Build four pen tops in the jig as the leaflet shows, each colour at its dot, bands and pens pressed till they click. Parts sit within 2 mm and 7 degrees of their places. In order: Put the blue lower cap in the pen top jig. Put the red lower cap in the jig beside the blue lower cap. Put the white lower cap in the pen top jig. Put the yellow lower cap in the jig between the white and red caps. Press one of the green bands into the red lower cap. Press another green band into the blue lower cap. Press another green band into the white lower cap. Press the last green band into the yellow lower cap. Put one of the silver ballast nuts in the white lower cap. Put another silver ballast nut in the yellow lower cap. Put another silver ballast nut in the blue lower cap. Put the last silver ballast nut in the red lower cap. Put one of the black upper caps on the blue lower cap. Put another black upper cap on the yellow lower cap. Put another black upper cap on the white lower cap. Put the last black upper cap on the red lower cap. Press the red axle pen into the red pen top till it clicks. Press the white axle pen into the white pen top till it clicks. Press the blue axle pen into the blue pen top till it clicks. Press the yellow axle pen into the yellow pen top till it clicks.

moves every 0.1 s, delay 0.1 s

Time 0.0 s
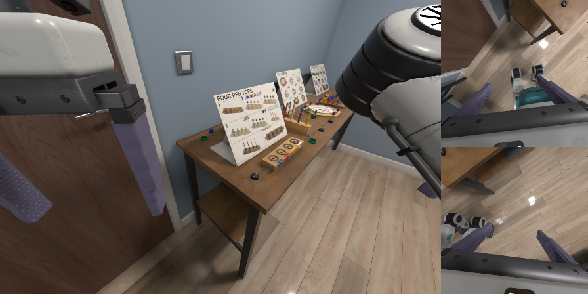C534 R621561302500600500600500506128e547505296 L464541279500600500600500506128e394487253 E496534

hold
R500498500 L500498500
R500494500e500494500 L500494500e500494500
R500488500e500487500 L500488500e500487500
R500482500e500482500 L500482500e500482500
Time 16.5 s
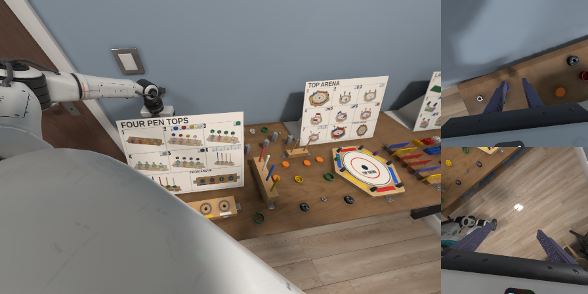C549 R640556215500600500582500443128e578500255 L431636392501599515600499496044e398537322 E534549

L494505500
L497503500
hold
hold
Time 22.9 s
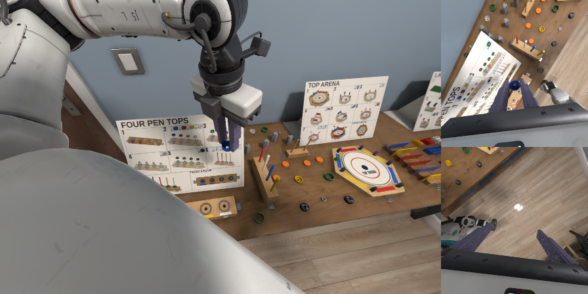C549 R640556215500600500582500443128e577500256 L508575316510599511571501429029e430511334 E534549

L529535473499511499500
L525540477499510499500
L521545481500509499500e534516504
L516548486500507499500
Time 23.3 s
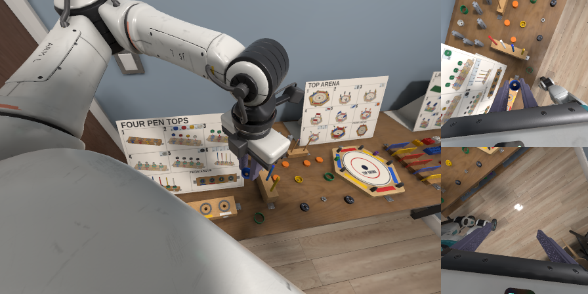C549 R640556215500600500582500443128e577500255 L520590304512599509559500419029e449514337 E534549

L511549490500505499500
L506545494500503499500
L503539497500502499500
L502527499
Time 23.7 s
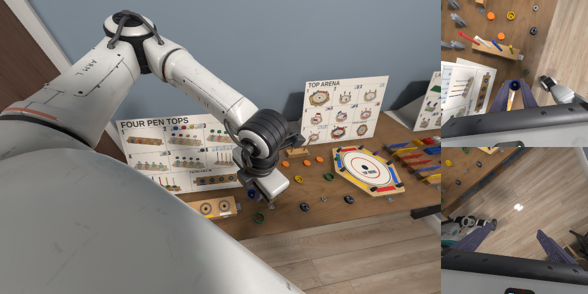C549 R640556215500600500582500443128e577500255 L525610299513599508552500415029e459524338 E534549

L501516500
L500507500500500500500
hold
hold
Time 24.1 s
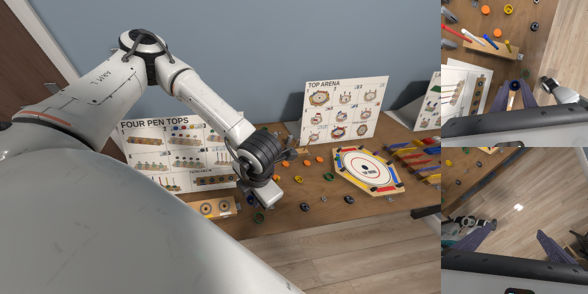C549 R640556215500600500582500443128e578500255 L526618299513599508551500414029e461529339 E534549

hold
B500500504
B500500511
B500500520
B500500528
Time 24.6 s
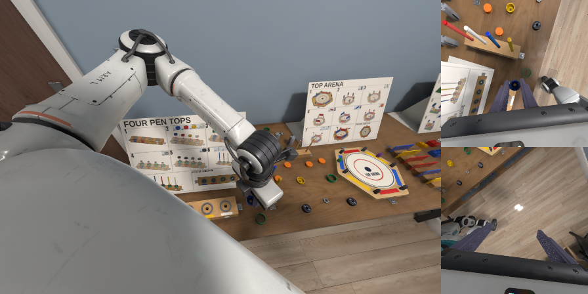C549 R640556215500600500582500443128e578500255 L526618299513599508552500414029e462529339 E534549

R500500501 B500500535
B500500542
R500500501 L499501501 B500500550
B500500556
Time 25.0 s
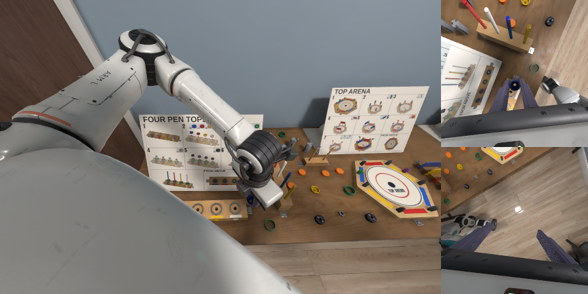C549 R640556215500600500582500443128e578500254 L526618299513599508552500414029e463529339 E534549

B500500562
B500500567
B500500571
R499500501 B500500574
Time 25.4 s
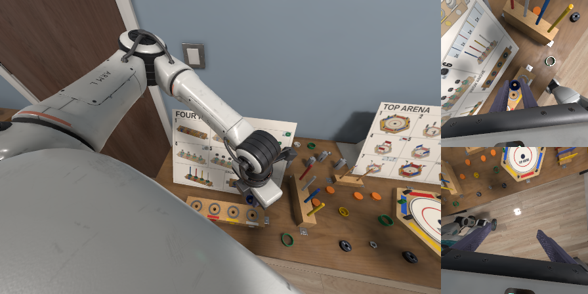C549 R640556215500600500582500443128e578500253 L525619299513599508552500414029e464529340 E534549

B500500578
B500500580
R500499500 B500500581
B500500582
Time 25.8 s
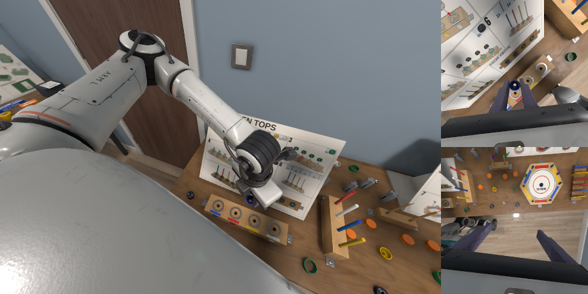C549 R640556215500600500582500443128e578500253 L526619299513599508552500414029e464529340 E534549

B500500582
R500500500 B500500580
B500500578
B500500576
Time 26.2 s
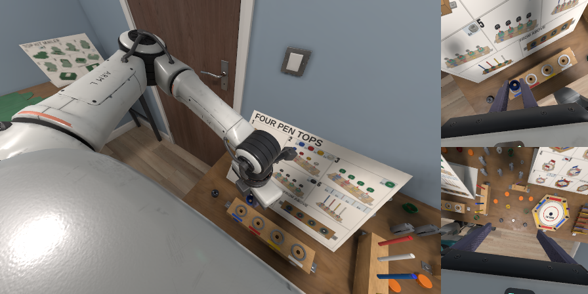C549 R640556215500600500582500443128e578500253 L526619299513599508552500414029e464529340 E534549

B500500572
B500500568
B500500563
B500500558
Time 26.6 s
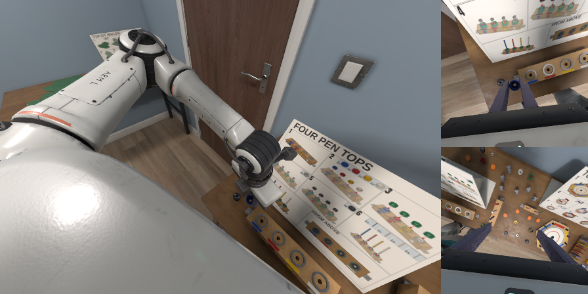C549 R640556215500600500582500443128e578500253 L526619299513599508552500414029e464529339 E534549

R500500499 B500500551
B500500544
B500500537
B500500530
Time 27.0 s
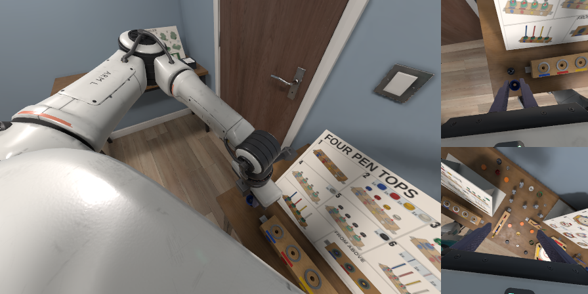C549 R640556215500600500582500443128e578500254 L526619299513599508551500414029e462529339 E534549

R500500499 B500500522
L501500499 B500500514
hold
R501500499
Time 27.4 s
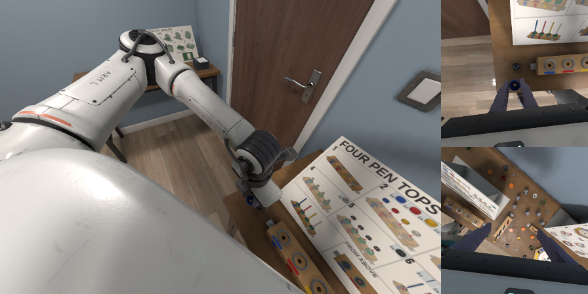C549 R640556215500600500582500443128e578500255 L526619299513599508551500414029e461529339 E534549

hold
R500500500
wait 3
E494501
E475503
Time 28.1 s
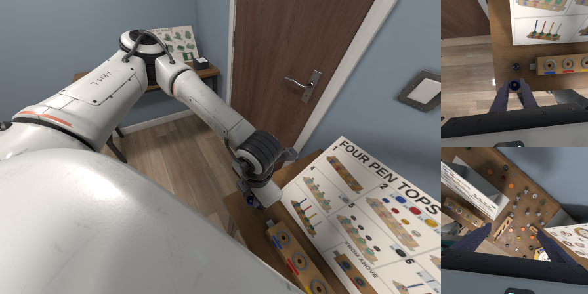C549 R640556215500600500582500443128e578500255 L526619299513599508552500414029e461529339 E534549

E445506
E412510
E383514
E363516
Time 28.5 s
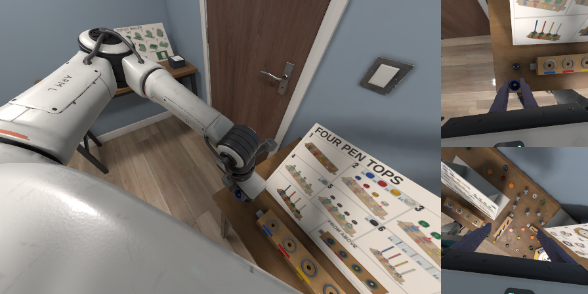C550 R641556242500600500592500460128e572500270 L513618303511599510567500426029e442529330 E523550

E354517
E356516
E370515
E394512
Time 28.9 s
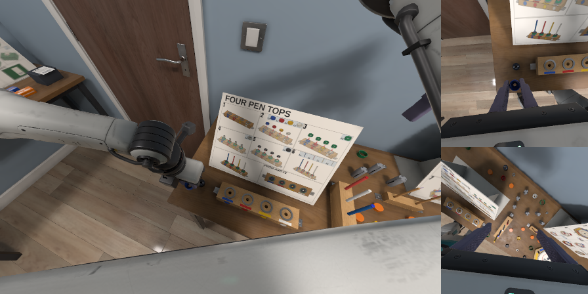C554 R610555322500600500598500520128e537498305 L470617299503599515597500478029e396528280 E488554

E427508
hold
hold
hold
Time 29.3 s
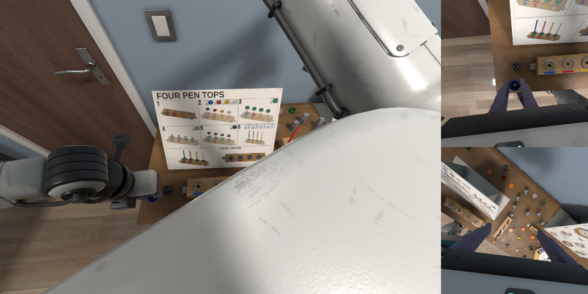C557 R569554357500600500584500555128e508498315 L448616283498599515599500515029e387527239 E467556

hold
hold
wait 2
L508501504500499500500
L517503509500497500500
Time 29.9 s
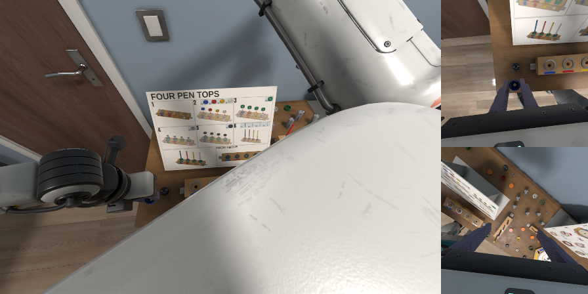C557 R567554358500600500583500556128e507498315 L447616282497599515599500517029e387527236 E466557

L530504515500494500500
L541503521500491500500
L546504523500487500500
L546506523501486500500
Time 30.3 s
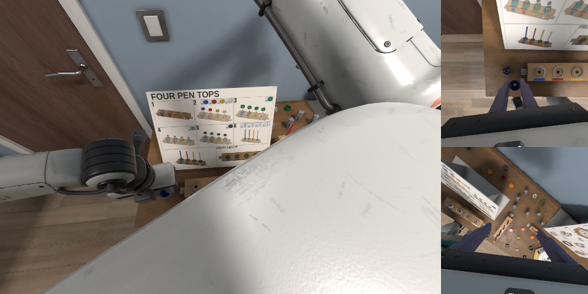C557 R567554358500600500583500556128e507498315 L459618289496599514597500526029e397529250 E466557

L539512518501488499500
L528518513501491499500
L515517507
L505512502
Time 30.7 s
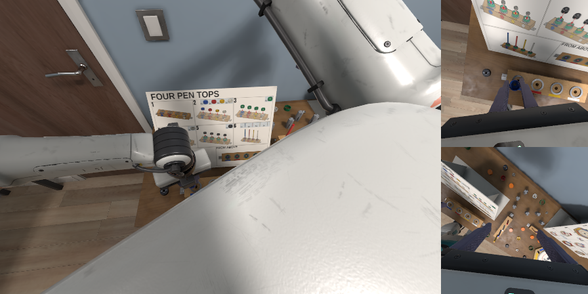C557 R567554358500600500583500556128e506498315 L477624297493599513590500544029e414536263 E466557

L500507500500500500500
L499504500
hold
hold
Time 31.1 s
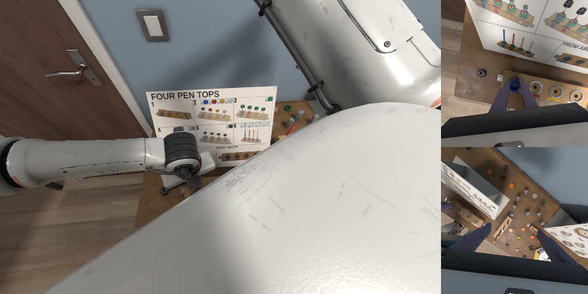C557 R567554358500600500583500556128e507498315 L477627297493599513590500544029e414538264 E466557

hold
L500505500
L500510500
L500510500
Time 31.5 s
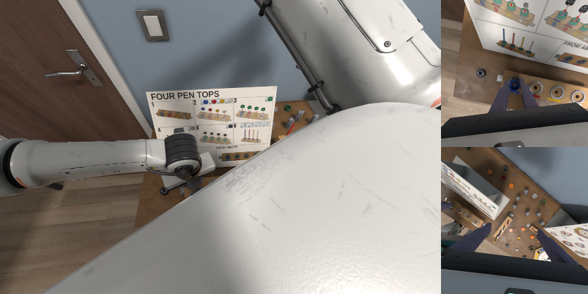C557 R567554358500600500583500556128e507498315 L477628297493599513590500544029e414538264 E466557

L500507500
L500505500
L500503500500500500515
hold
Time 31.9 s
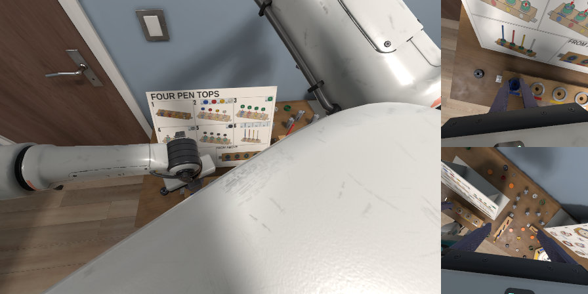C557 R567554358500600500583500556128e507498315 L477631297493599513590500544029e415540264 E466557

hold
hold
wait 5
R501500500
R503500500500501499500
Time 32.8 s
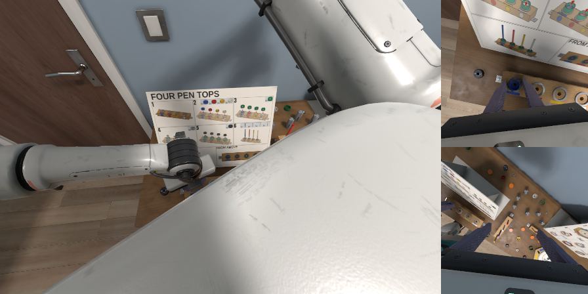C557 R567554358500600500583500556128e507498315 L477631297493599513590500544044e415540264 E466557

R506499501501501498500
R508499501501502498500e499507504
R510498500502502497500e499509505
R512498500502503496500e499509505
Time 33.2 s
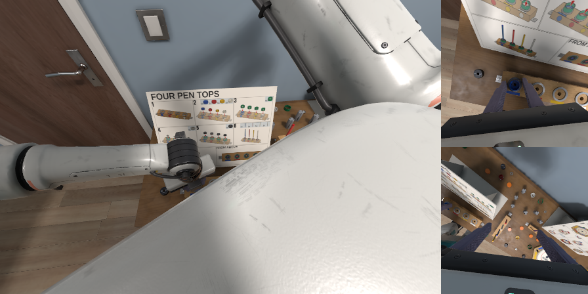C557 R569554359502600501584498555128e507499316 L477631297493599513590500544044e415540264 E466557

R514497501502503495500e499510506
R516496501502503494500e500512507
R517495501503503494500e500513507
R518493501503504493500e499515507
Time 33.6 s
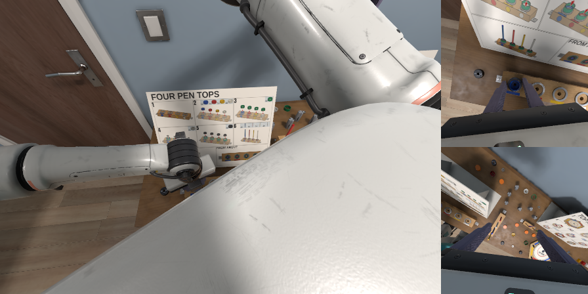C557 R575552359510599504585490551128e506504319 L477631297493599513590500544044e415540264 E466557

R520492501504504491500e499517507
R521490500504504490500e499520508
R521487500504503489500e500520508
R521485501505503488500e501521508
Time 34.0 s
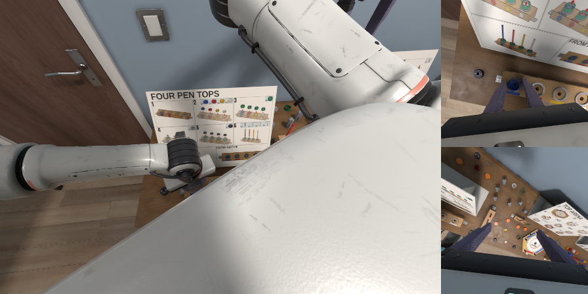C557 R584548359522597509586476545128e506511322 L477631297493599513590500544044e415540264 E466557

R521482501505502487500e501524508
R520479501505502486500e502524508
R518477502505501485500e503526508
R514474503505500483500e503530507
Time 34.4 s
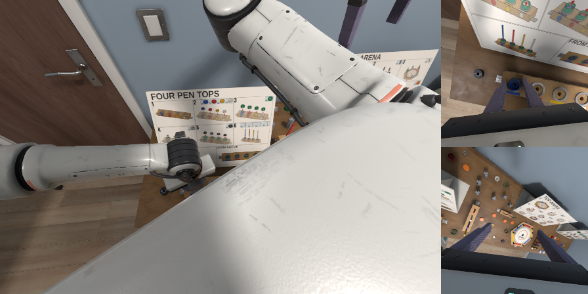C557 R593540359541590515581457539128e507520325 L477631297493599513590500544044e415540264 E466557

R510470504506499482500e502532505
R506468505506498480500e504533505 Le500500500
R502466506505497479500e506534504
R495464508504495478500e508535503
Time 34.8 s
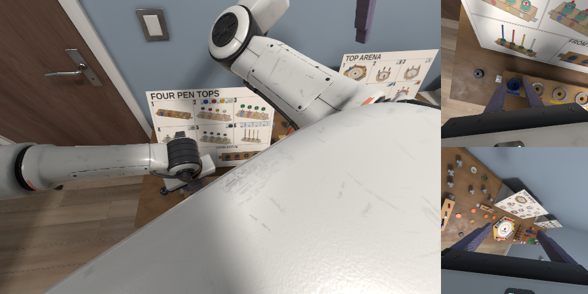C557 R598527361564574523565433536128e508534328 L477631297493599513590500544044e415540264 E466557

R488464510504494477500e507536500
R480465511503492476500e509537499
R473466512500491474500e514539499
R468469513496490471500e518539498
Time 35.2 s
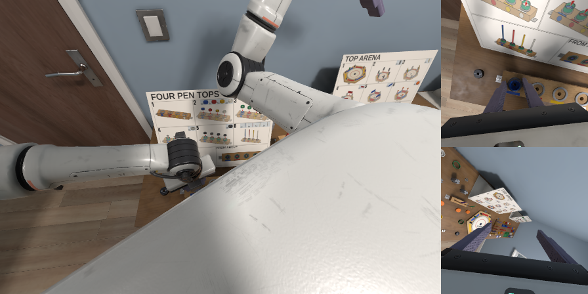C557 R591510366584542535529412536128e513554328 L477631297493599513590500544044e415540264 E466557

R464473513491491468500e523540497
R460477512485494463500e530541497
R459482511476499456500e542541498
R462489509467508450500e554538498
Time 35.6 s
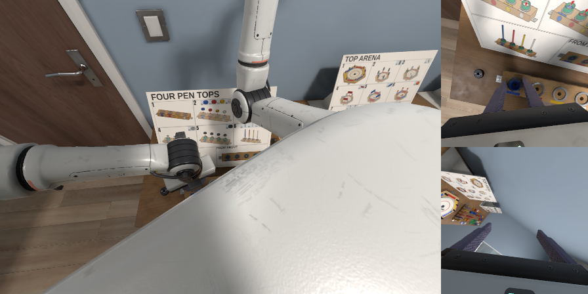C557 R576500370591508541485414550128e522567327 L477631297493599513590500544044e415540264 E466557

R465494508463517447500e561531498
R466499507463524446500e564522497
R465505506465530447500e564514495
R462509506470534447500e563505494
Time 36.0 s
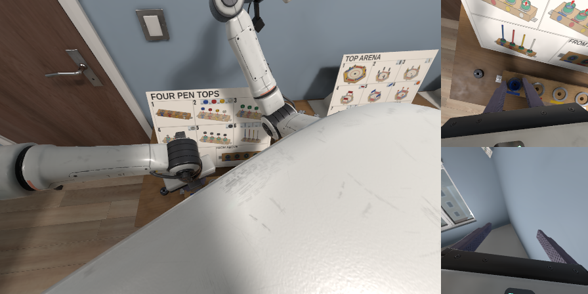C557 R558497374581450530460490591128e553582325 L477631297493599513590500544044e415540264 E466557

R457513503478536447500e561497494
R452515498487535448500e558488495
R446516489497531449500e554480496
R439519479506525448500e551473497
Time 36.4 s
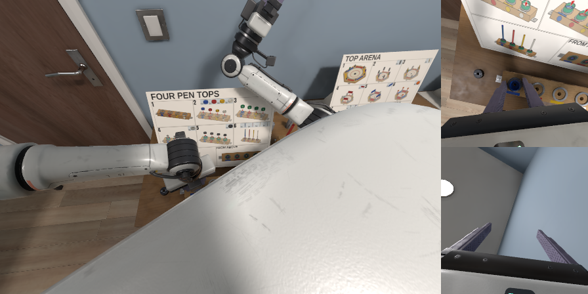C557 R540502375543412519514527595128e573580323 L477631297493599513590500544044e415540264 E466557

R431543480510519446500e548471495
R511499508500498506500 L502501504 B500500500
L500500503
hold
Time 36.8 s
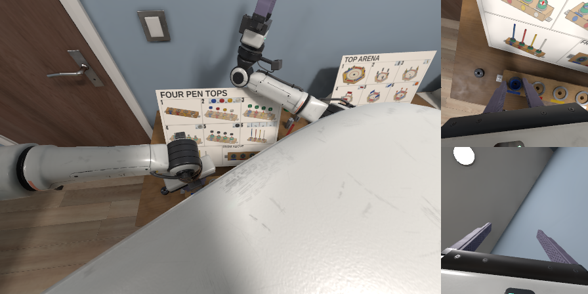C556 R535501372526404512531520593128e580577324 L477631298493599514590500544044e415540265 E466557

hold
R497504504
R499498501500500500500
R499495500
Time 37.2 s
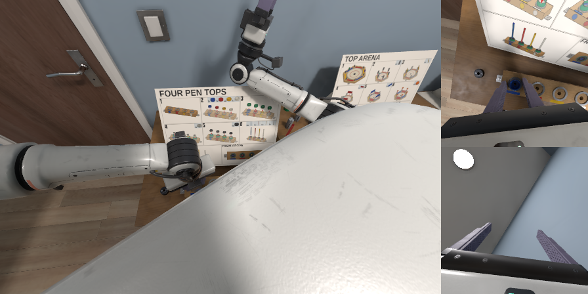C557 R535500372528405511530520593128e579577324 L477631298493599513590500544044e415540264 E466557

R500494499
R501494498
R502496498 L501500500
hold
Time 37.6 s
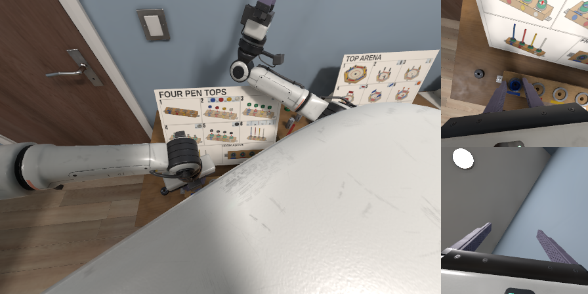C557 R536498371528405511530520593128e579576324 L477631297493599513590500544044e415540264 E466557

hold
hold
R500496500
R500491500
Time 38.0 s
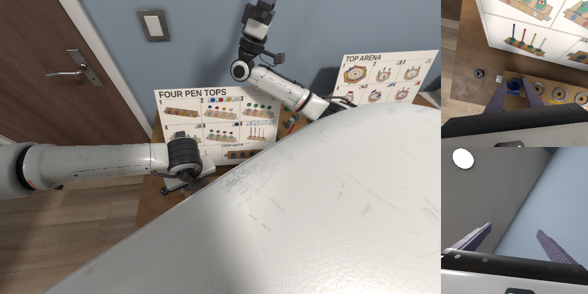C557 R536497371528405511530520593128e580576324 L477631297493599513590500544044e415540264 E466557

R500485500
R500478499
R499464494502501500500
R498452489503503501500
